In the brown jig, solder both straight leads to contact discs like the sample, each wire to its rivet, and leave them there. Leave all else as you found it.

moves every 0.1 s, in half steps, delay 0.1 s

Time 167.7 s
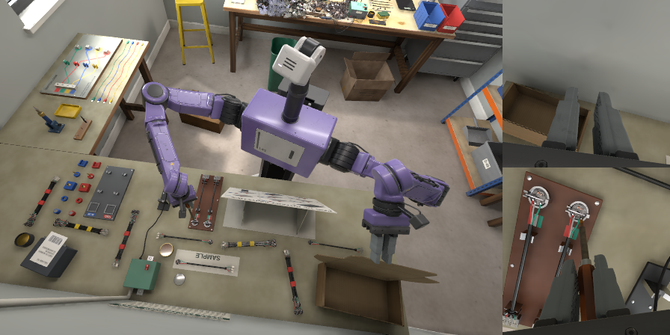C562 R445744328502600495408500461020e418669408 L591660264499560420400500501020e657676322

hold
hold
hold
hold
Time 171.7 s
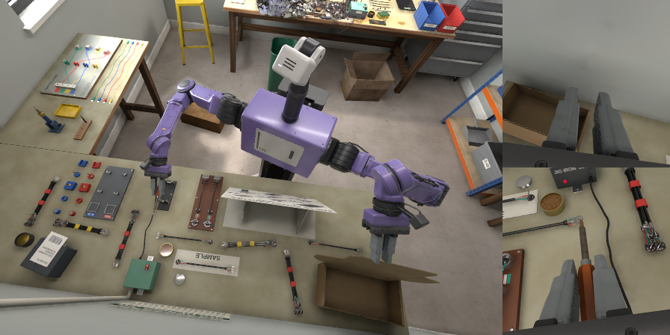C562 R412742341491562422401500511020e441716466 L591660265499560420400500501020e657676322

R503572521483500502500
R501568510490500501500
R500560503
R500546503
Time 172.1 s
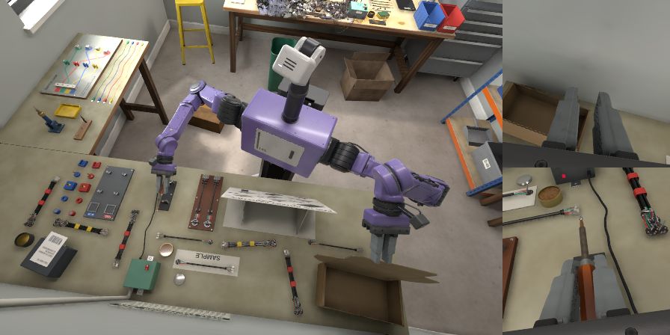C562 R413752345491555417401500511020e448720469 L591660264499560420400500501020e657676322

R499534501
R501522501
hold
hold
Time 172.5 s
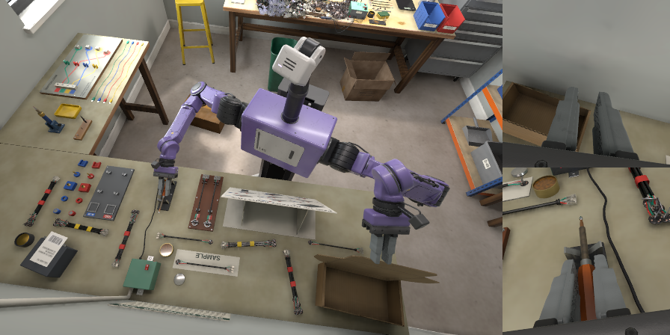C562 R413757345490554416401500511020e449721469 L591660264499560420400500501020e657676322

hold
R500484500
R500464500503500500500
R499440499504500499500
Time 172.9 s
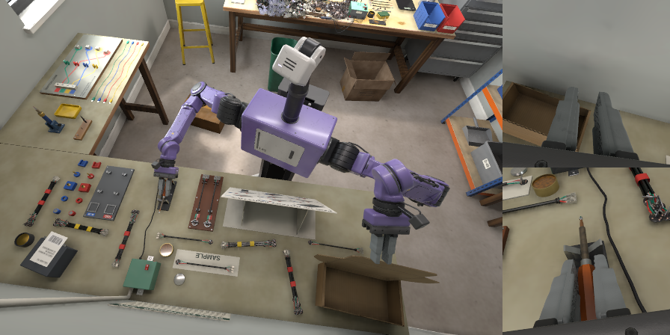C562 R413756345490554417401500511020e449720469 L590660264499560420400500501020e657676322

R499424496507500499500
R499418484514500498500
R497420467521500497500
R494430446531500496500
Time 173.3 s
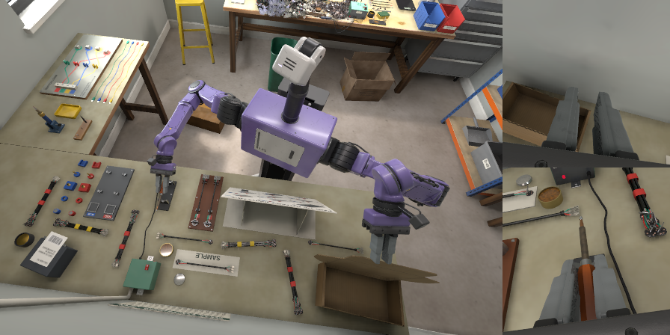C562 R413745344491559420401500511020e444716467 L591660265499560420400500501020e657676322

R492438426540500496500
R490444412545500496500
R488446405551500497500
R489446402553500495500
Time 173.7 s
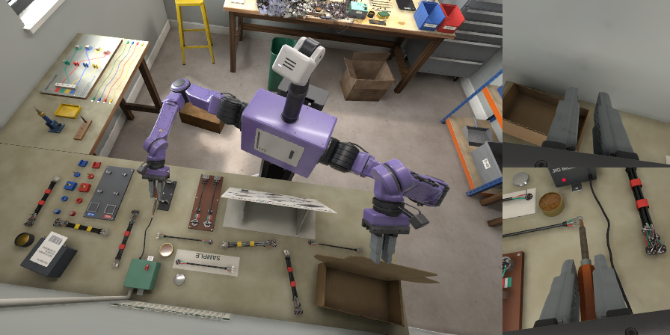C562 R411737332493575435401501511020e425701451 L590660265499560420400500501020e657676322

R490444403553500495500
R493446406551498497500
R494450411547494498500
R499462422543484499500
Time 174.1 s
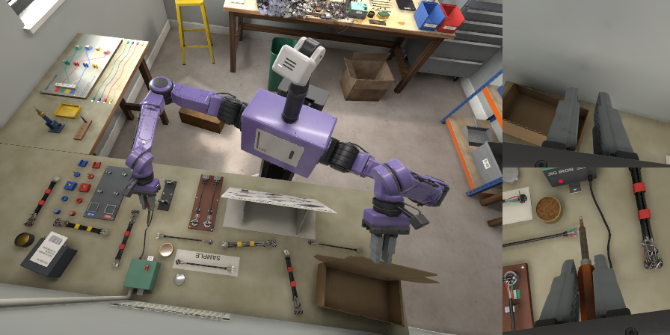C562 R409729318496590457401500510020e416678425 L590660264499560420400500501020e657676322

R503474435535474500500
R506486448531464501500
R507492458525458501500
R506496462524454502500
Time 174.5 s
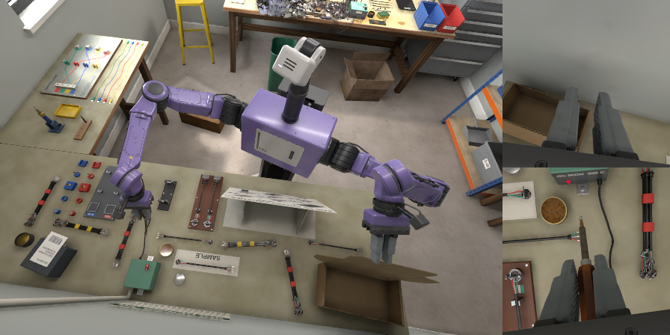C562 R410726309501597474400500495020e418668407 L591660264499560420400500501020e657676322

R507498464522452504500
R510504464521454505500
R514510462518458505500
R521526461514466503500
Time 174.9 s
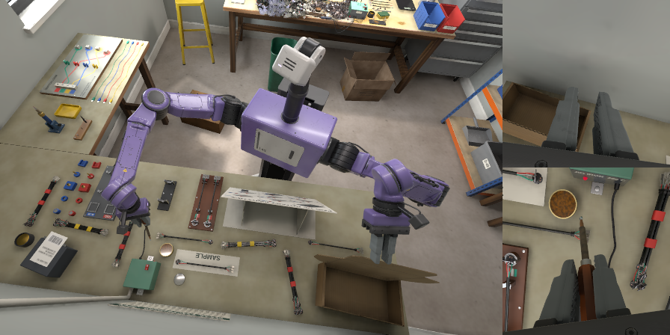C562 R411726304504599486404500472020e422665394 L591660264499560420400500501020e657676322

R533540459508474503500
R540552461
R544556465500492500500
R532542476
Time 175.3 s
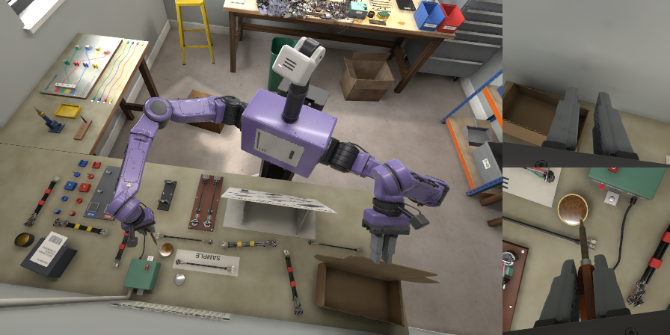C562 R416733298504599490408500461020e425667386 L591660264499560420400500501020e657676322

R520524487
R509510495497500500500
hold
hold
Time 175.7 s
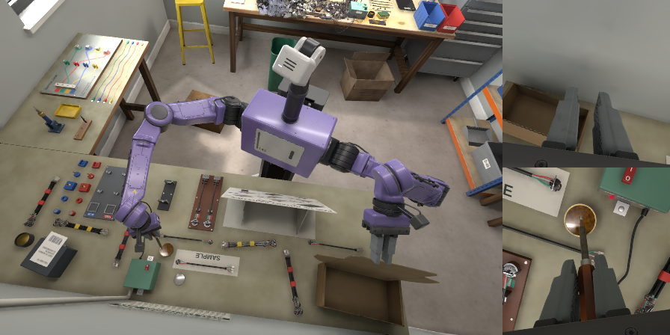C562 R418736296504599489408500461020e425669384 L590660264499560420400500501020e657676322

hold
R501518504501500499500
R501536507503500500500
R502552511
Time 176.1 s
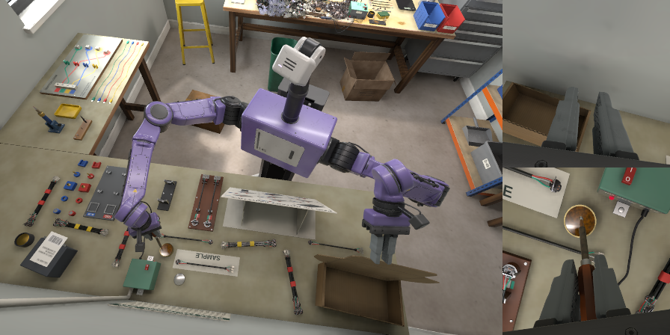C562 R419738296505599489408500461020e425669384 L591660264499560420400500501020e657676322

R501556513503500500500
R500548511
R500538508
R500524506501500501500
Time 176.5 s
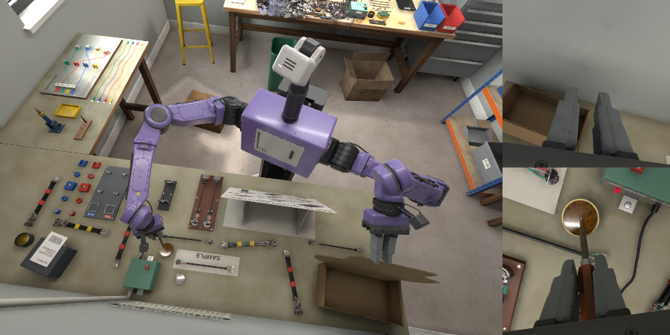C562 R419746298505599490408500461020e424672384 L590660264499560420400500501020e657676322

hold
R501504501
hold
hold
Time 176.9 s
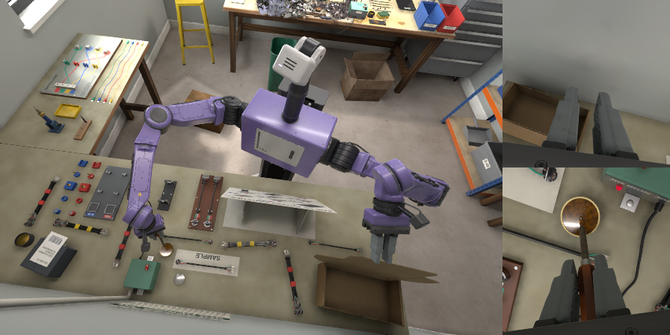C562 R419747298504599490408500461020e423672385 L591660265499560420400500501020e657676322

hold
hold
R503492497
R506482489500500500500
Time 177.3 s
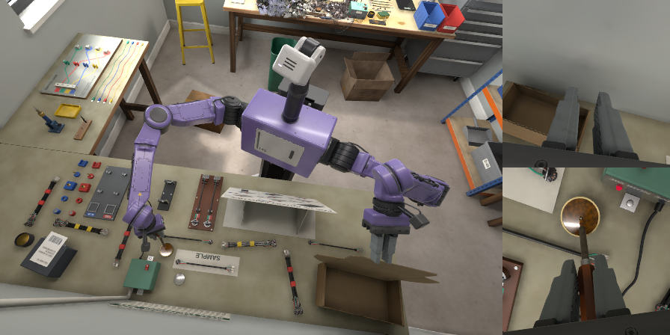C562 R419747298504599490408500461020e423672385 L591660265499560420400500501020e657676322

R518478470494500497500
R532480446489500494500
R548492426485500492500
R558504409481500491500
